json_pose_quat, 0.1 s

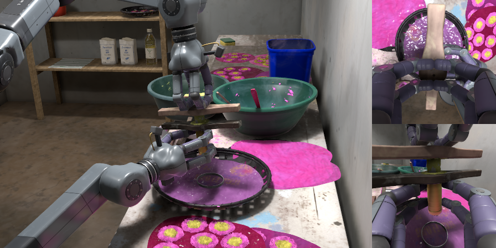R 574 330 879, 52 85 6, 84 -52 17, 24, tips 21 -21 175, 22 23 175, -22 23 175, -22 -20 174. L 567 340 955, 16 -9 -98, -15 -99 7, 0, tips 22 7 153, 22 -8 153, -22 -8 152, -22 6 152. Camera 749 -736 1380, -18 90 -39, 98 18 -4
{"right": {"position": [0.574, 0.330, 0.879], "rotation": [0.301, -0.569, -0.384, -0.662], "gripper": 0.024, "thumb": [0.021, -0.021, 0.175], "index": [0.022, 0.023, 0.175], "middle": [-0.022, 0.023, 0.175], "ring": [-0.022, -0.020, 0.174]}, "left": {"position": [0.567, 0.340, 0.955], "rotation": [0.040, 0.993, -0.070, 0.082], "gripper": 0.000, "thumb": [0.022, 0.007, 0.153], "index": [0.022, -0.008, 0.153], "middle": [-0.022, -0.008, 0.152], "ring": [-0.022, 0.006, 0.152]}}

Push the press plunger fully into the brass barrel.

{"right": {"position": [0.570, 0.333, 0.904], "rotation": [0.308, -0.553, -0.380, -0.674], "gripper": 0.009, "thumb": [0.022, 0.008, 0.160], "index": [0.022, -0.018, 0.153], "middle": [-0.022, -0.017, 0.154], "ring": [-0.022, 0.018, 0.153]}, "left": {"position": [0.567, 0.341, 0.930], "rotation": [0.039, 0.994, -0.071, 0.078], "thumb": [0.022, 0.002, 0.151], "index": [0.022, 0.002, 0.149], "middle": [-0.022, 0.001, 0.149], "ring": [-0.022, -0.002, 0.149]}}
